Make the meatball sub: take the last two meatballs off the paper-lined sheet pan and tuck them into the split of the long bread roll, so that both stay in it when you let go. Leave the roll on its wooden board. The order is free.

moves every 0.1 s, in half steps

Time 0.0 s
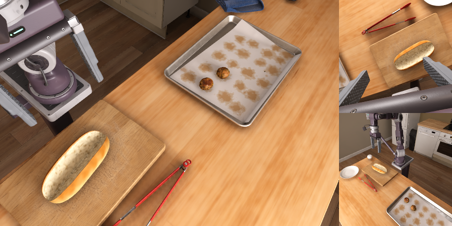C556 R463583310519598498426513434110e407530354

R500500500500500500460
R508504507500500500460
R519508519498498498460
R533516539496494496500
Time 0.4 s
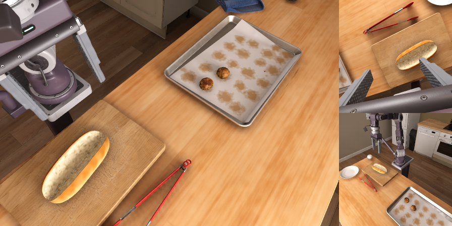C556 R465584312519598498426513434095e407530355

R552522558494490494470
R563528571494488494500
R567532577493488491500
R567534577493486489500
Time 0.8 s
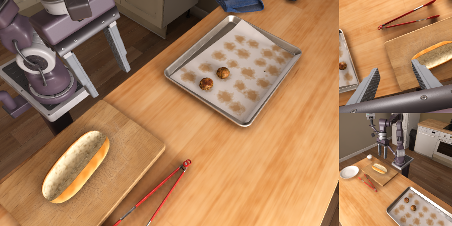C556 R478590326524597494432512427065e405530357

R568536579493484487500
R568536579491482487500
R568536581491482487500e525494520
R568538581491480487500
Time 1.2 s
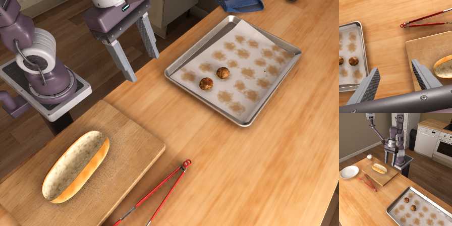C556 R494599346533594490444511418065e409529360

R568540581491480487500
R566538579491482487500
R566540579491482487500
R568542579491480487500
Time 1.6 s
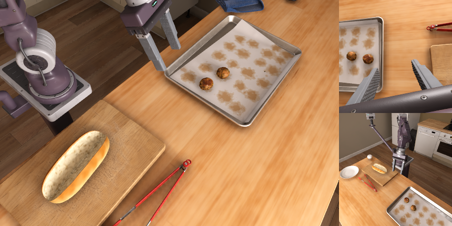C556 R506607360541590488455509411065e419527364

R566542579491480487500
R566544579491482487500
R567546577491482487500
R569548577493482489500
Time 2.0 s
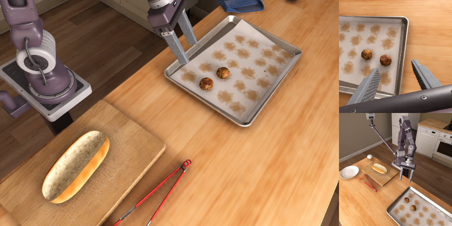C556 R522618379551585487469504405065e435528369

R569550575495482490500e589518523
R567554571495484490500e593524523
R565556565495486490500e595532521
R562554555497488492500e589536517
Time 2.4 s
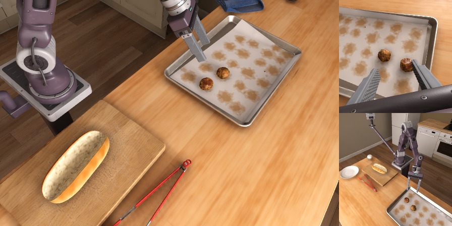C556 R536630394557581488479500402065e455533375

R553548538498492494500e575536514
R540538523
R529528510
R518516501
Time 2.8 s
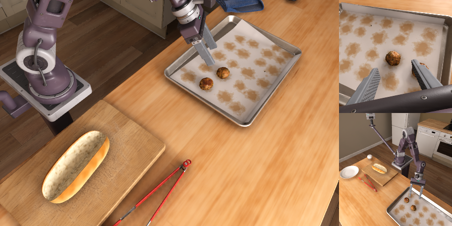C556 R543638398558580489482500402065e468539377

hold
hold
R502502500500500500497
R510512501500500500496
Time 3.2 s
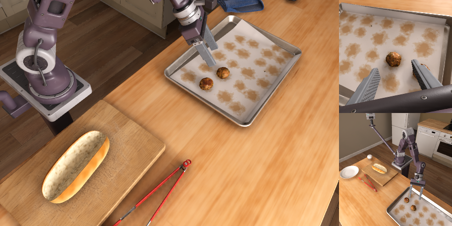C556 R544638398559580489482500402065e469540377

R522526500
R536548499
R546562499500500500497
R542558497
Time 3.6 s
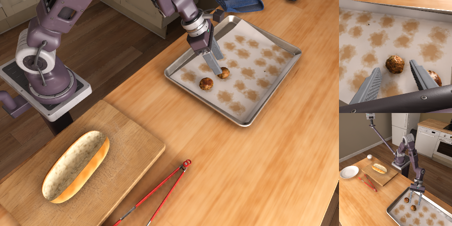C556 R551648398558580489481500402058e479547378

R536548497500500500497
R526534496
R516522497500498498497
hold
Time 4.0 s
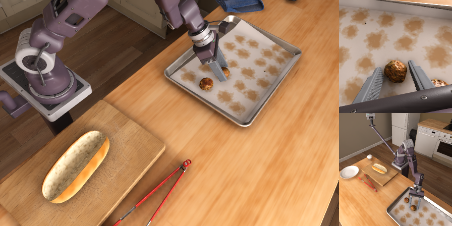C556 R557656397559580489482500402052e486554378

R502502500500500500497
hold
R500500500500500500497
hold
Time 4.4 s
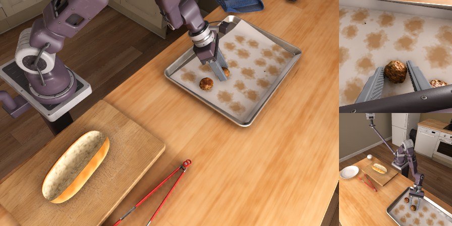C556 R557656397559580489482500402046e486554378

R500500500500500500497
hold
R500500500500500500497
hold
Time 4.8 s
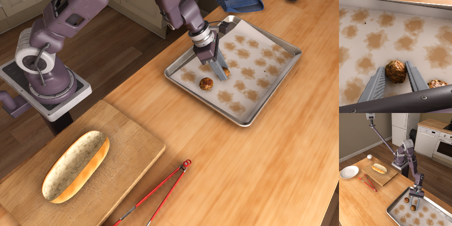C556 R557656397559580489482500402041e486554378

R500500500500500500497
hold
hold
R496482498
R490462493
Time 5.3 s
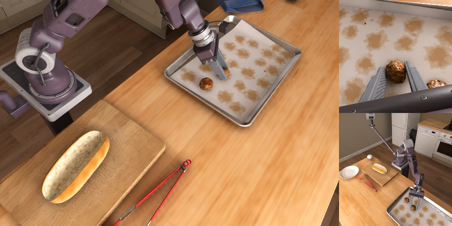C556 R557654397559580489482500402038e485553377

R477444480502502500500
R465432463
R450436444504504500500
R441448431506504500500
